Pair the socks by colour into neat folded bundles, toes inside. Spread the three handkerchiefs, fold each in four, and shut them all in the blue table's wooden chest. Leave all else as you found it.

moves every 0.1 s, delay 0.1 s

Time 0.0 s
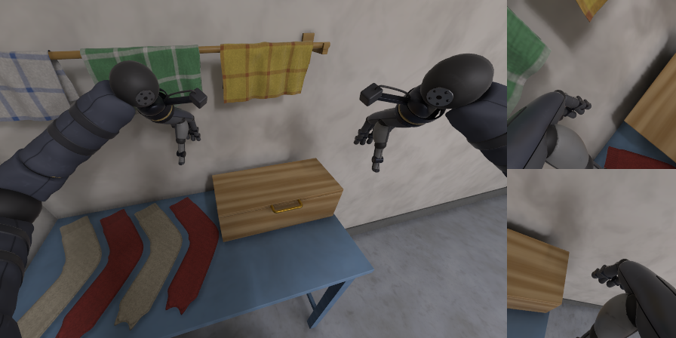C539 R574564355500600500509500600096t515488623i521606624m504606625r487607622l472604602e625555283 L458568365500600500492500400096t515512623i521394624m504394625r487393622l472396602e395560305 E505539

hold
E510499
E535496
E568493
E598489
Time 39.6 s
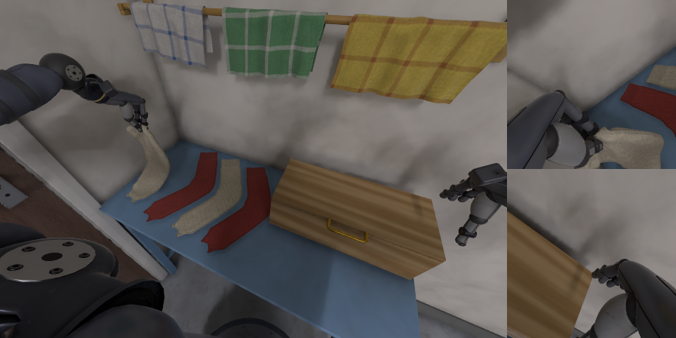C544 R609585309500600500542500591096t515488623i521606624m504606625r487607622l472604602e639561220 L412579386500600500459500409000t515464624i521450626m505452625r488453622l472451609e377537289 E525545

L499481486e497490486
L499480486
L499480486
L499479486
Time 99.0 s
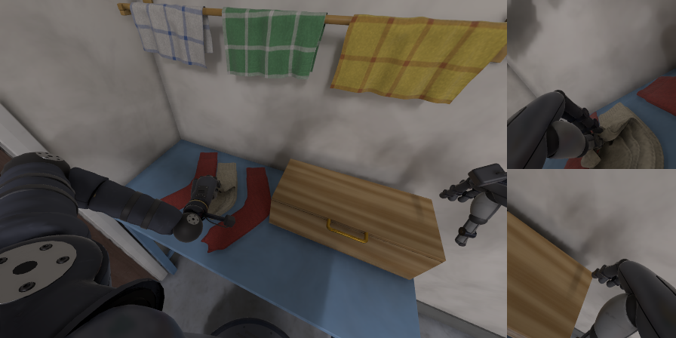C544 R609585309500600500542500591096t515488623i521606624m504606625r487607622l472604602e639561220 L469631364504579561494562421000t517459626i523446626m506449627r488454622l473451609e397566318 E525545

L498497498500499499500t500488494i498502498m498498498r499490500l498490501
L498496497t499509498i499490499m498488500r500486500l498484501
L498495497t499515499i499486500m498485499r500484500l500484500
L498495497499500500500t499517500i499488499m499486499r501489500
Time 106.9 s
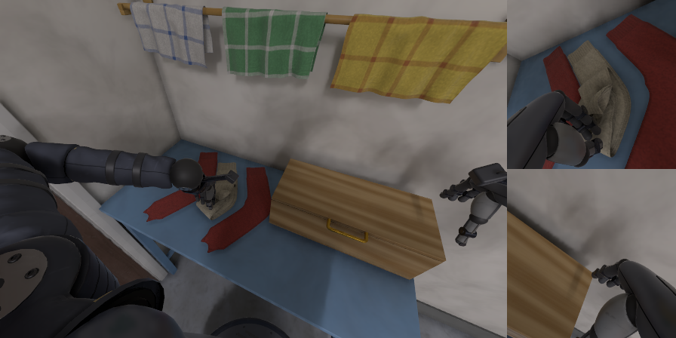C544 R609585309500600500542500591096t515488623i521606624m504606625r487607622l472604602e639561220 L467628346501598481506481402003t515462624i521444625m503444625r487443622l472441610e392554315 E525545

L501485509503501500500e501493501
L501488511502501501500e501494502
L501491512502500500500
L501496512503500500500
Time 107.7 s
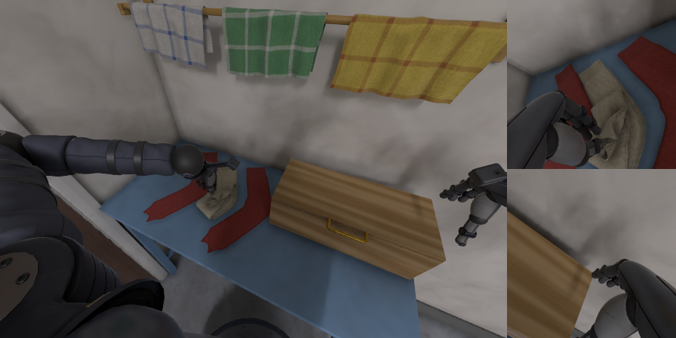C544 R609585309500600500542500591096t515488623i521606624m504606625r487607622l472604602e639561220 L468621356500599489505489401003t515462624i521444625m503444625r487443622l472441610e393552316 E525545

L501500513503500500500
L501500513502500500500
L502500513502500500500
L502500514502500500500
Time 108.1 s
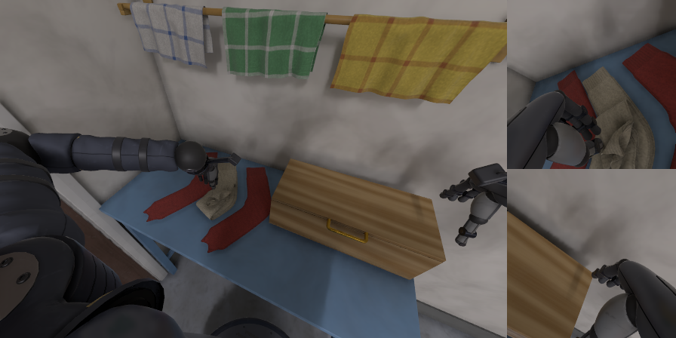C544 R609585309500600500542500591096t515488623i521606624m504606625r487607622l472604602e639561220 L469621362500600493505493400003t515462624i521444625m503444625r487443622l472441610e394552318 E525545

L502500515502500500500
L502500515503500500500
L502500515
L502500516502500500500
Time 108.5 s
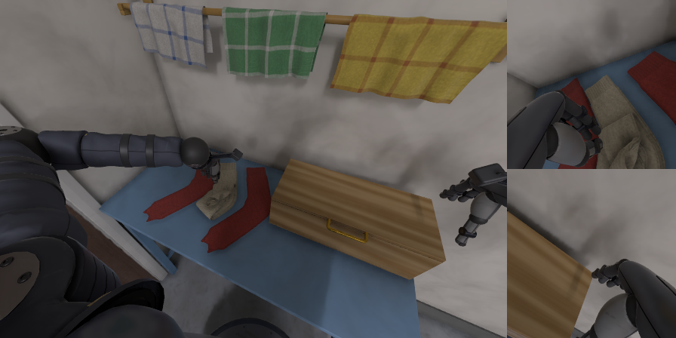C544 R609585309500600500542500591096t515488623i521606624m504606625r487607622l472604602e639561220 L470621369500600496505496400003t515462624i521444625m503444625r487443622l472441610e396552320 E525545

L502500517502500501500
L503500518502500500500e507497507
L503499517502500500500
L502499514502500500500
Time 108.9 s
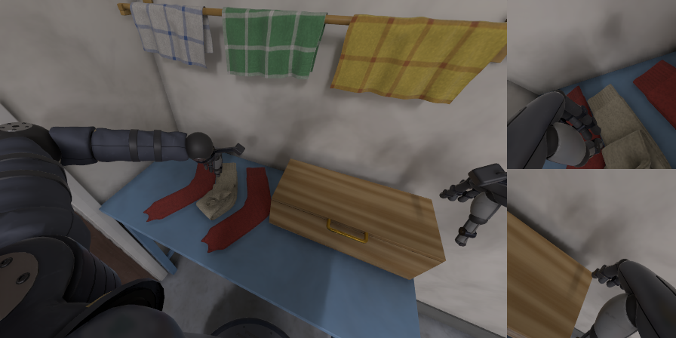C544 R609585309500600500542500591096t515488623i521606624m504606625r487607622l472604602e639561220 L470621377500600499505499400003t515462624i521444625m503444625r487443622l472441610e399552323 E525545

L501500510
L500500505
L500500501501500500500
hold
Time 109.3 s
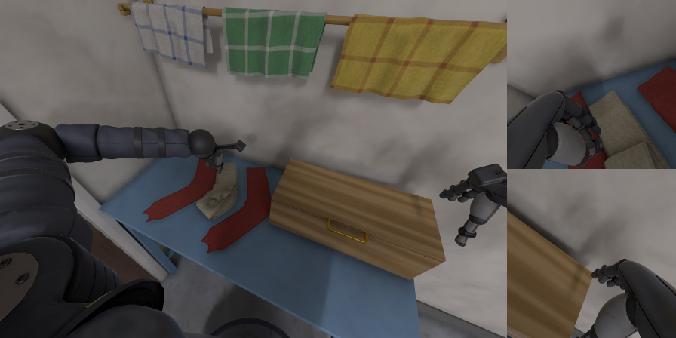C544 R609585309500600500542500591096t515488623i521606624m504606625r487607622l472604602e639561220 L471621380500600500505500400003t515462624i521444625m503444625r487443622l472441610e400552323 E525545

hold
L499500498497497500500t500505500i500495500m501496500r500496500l500495500
L498500496494495500500t500513500i500487500m501487500r501492499l499487500
L497500494492493499500r501491499
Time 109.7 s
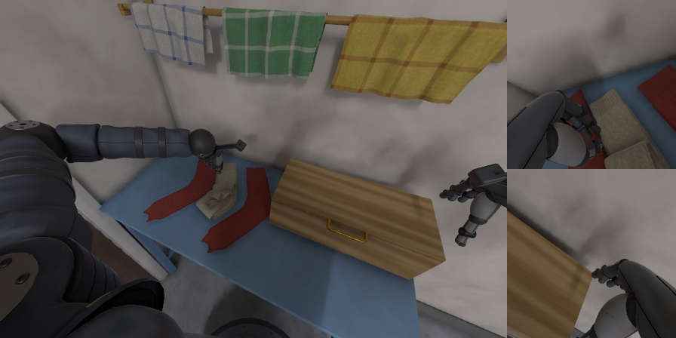C544 R609585309500600500542500591096t515488623i521606624m504606625r487607622l472604602e639561220 L470621379500600496509496400013t515467624i521439625m504439625r487439621l472436610e401552324 E525545

L496500492490491499500r500491500l500492500
L496500492489491498500
L496501492489490498500
L496502492490490498500t500501500
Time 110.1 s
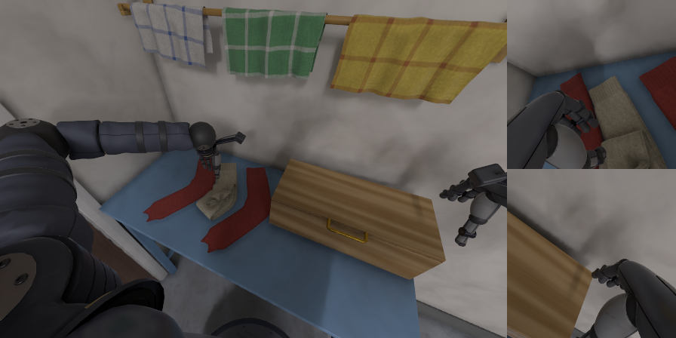C544 R609585309500600500542500591096t515488623i521606624m504606625r487607622l472604602e639561220 L469622375505598481523480405029t515475624i521431626m504431625r488431621l472428610e401551324 E525545

L497502491490491498500
L496502492491490497500
L496502492491490497500
L496504491492490497500
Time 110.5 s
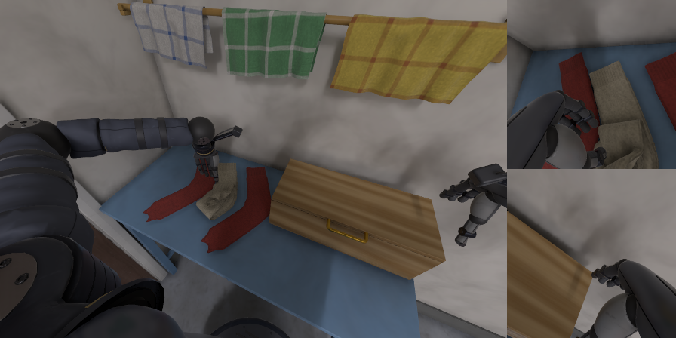C544 R609585309500600500542500591096t515488623i521606624m504606625r487607622l472604602e639561220 L468622370513594468535466413029t515475624i521431626m504431625r488430621l472428610e401551324 E525545

L497506491492490496500
L498511491492490496500
L499515492493490496500
L500515493495492497500
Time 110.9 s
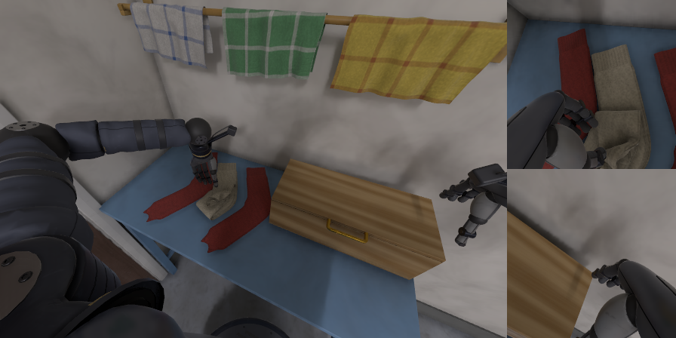C544 R609585309500600500542500591096t515488623i521606624m504606625r487607622l472604602e639561220 L467627366524589460546453424029t515475624i521431626m504431625r488430621l472428610e400553324 E525545

L500511495496494498500
L500506497
hold
hold
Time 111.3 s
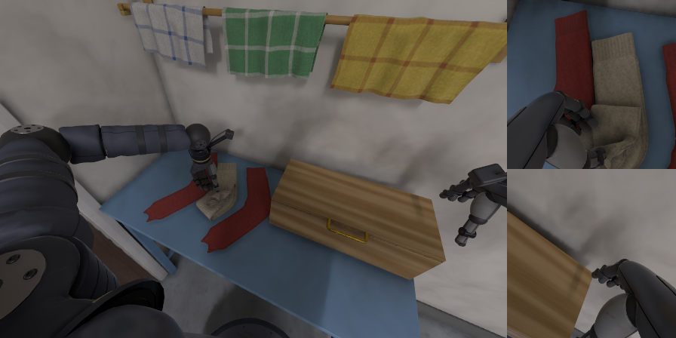C544 R609585309500600500542500591096t515488623i521606624m504606625r487607622l472604602e639561220 L467630365528587458549450428029t515475624i521431626m504431625r488430621l472428610e400554324 E525545

hold
L502501498
L504502495e502497502
L506502491
L508501489
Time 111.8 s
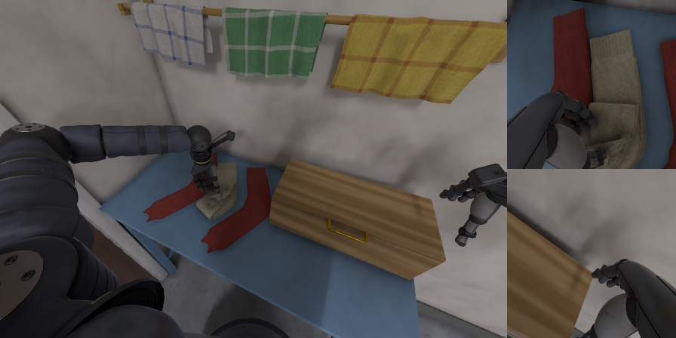C544 R609585309500600500542500591096t515488623i521606624m504606625r487607622l472604602e639561220 L469631363528587459549450428029t515475624i521431626m504431625r488430621l472428610e401553324 E525545

L509501487
L509501487
L508501488
L508500488
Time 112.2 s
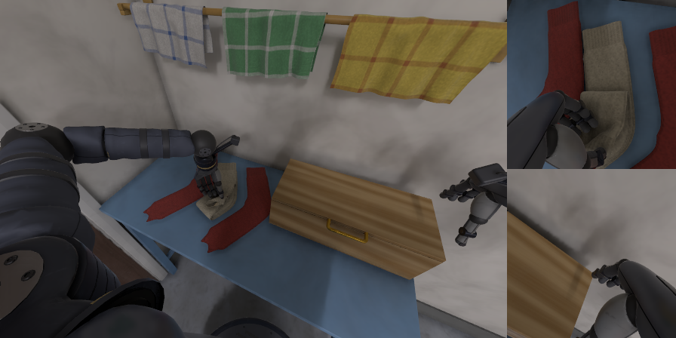C544 R609585309500600500542500591096t515488623i521606624m504606625r487607622l472604602e639561220 L473631357528587459549450428029t515475624i521431626m504431625r488430621l472428610e402554325 E525545

L509500488
L509500487
L509501487
L509502487
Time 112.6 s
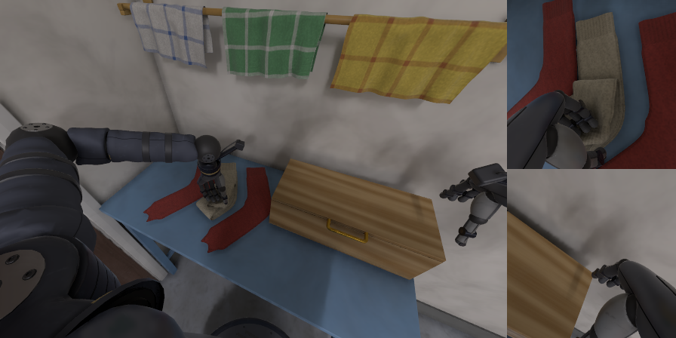C544 R609585309500600500542500591096t515488623i521606624m504606625r487607622l472604602e639561220 L477631352528587459549450428029t515475624i521431626m504431625r488430621l472428610e403554326 E525545

L510502486
L509502486
L509503487
L508503488
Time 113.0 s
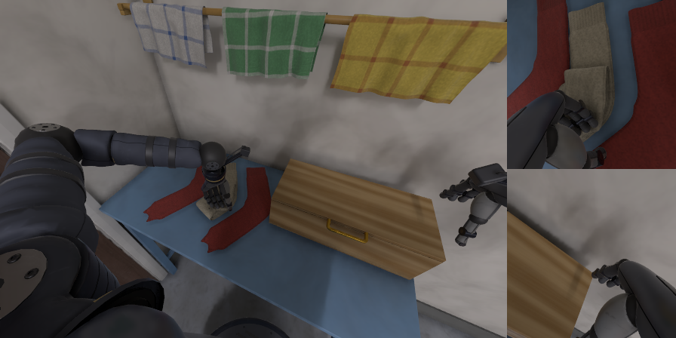C544 R609585309500600500542500591096t515488623i521606624m504606625r487607622l472604602e639561220 L481632346528587459549450428029t515475624i521431626m504431625r488430621l472428610e405556327 E525545

L506501489
L505498490501501500500
L505492491503502501500
L504486493505503503500
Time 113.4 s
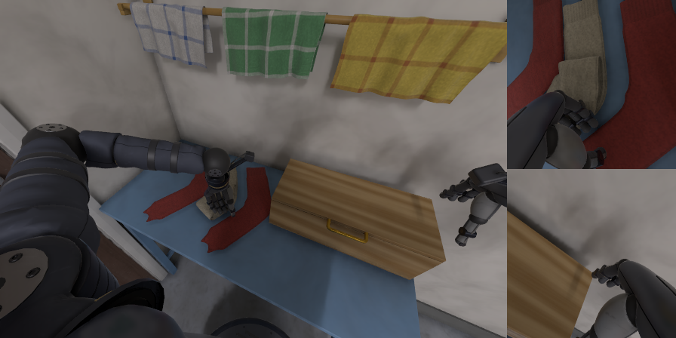C544 R609585309500600500542500591096t515488623i521606624m504606625r487607622l472604602e639561220 L484631341527588460548452427029t515475624i521431626m504431625r488430621l472428610e406556328 E525545

L503485496506505504500e504493504
L501487499506505503500e504492503
L500490503505505503500
L498491506504505503500
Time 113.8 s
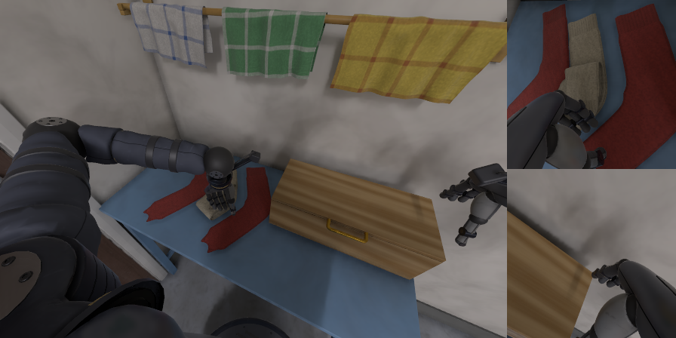C544 R609585309500600500542500591096t515488623i521606624m504606625r487607622l472604602e639561220 L484625341519592467545461419029t515475624i521431626m504431625r488430621l472428610e408553329 E525545

L497492509505506502500
L496492512505506502500
L496492514505506502500
L495493515505506502500
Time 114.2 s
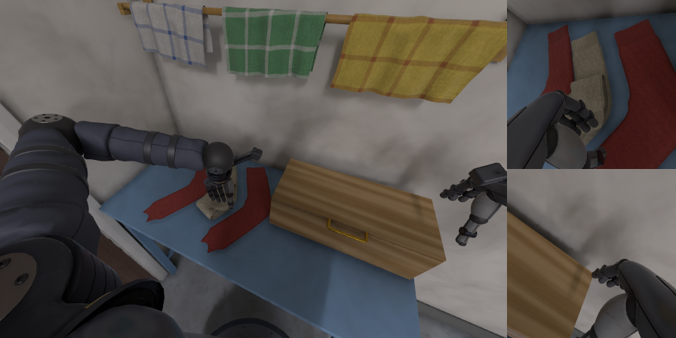C544 R609585309500600500542500591096t515488623i521606624m504606625r487607622l472604602e639561220 L482622346513595472538469413029t515475624i521431626m504431625r488430621l472428610e407551329 E525545

L495495516504506502500
L495495517504506502500
L495496517504506502500
L495497516504506501500
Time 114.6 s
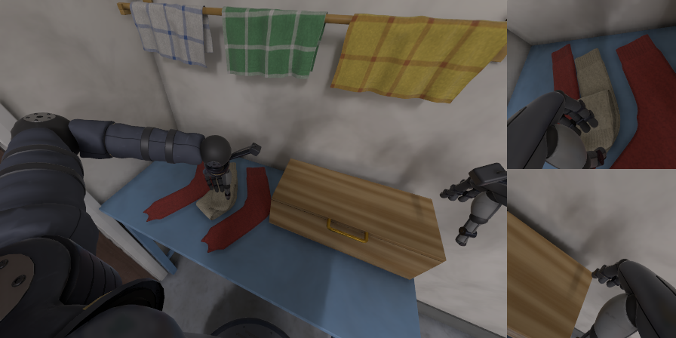C544 R609585309500600500542500591096t515488623i521606624m504606625r487607622l472604602e639561220 L480620353508597476532475408029t515475624i521431626m504431625r488430621l472428610e406551328 E525545

L496499515504505501500
L497499514504504501500
L497500513504504501500
L497500513504504501500
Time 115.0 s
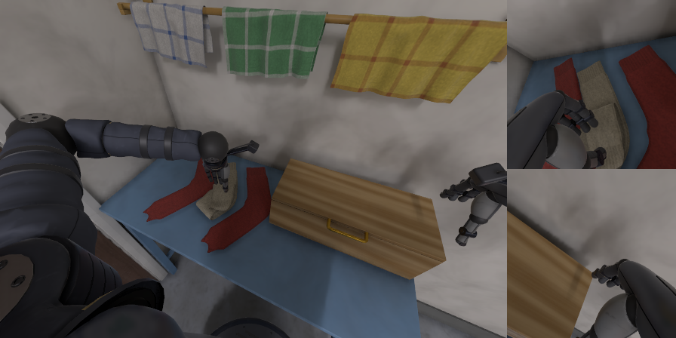C544 R609585309500600500542500591096t515488623i521606624m504606625r487607622l472604602e639561220 L478619360504598482524482405029t515475624i521431626m504431625r488430621l472428610e404550327 E525545

L497500513504504501500
L497500514503504501500
L496501514503503501500
L497500514504503500500e498497499
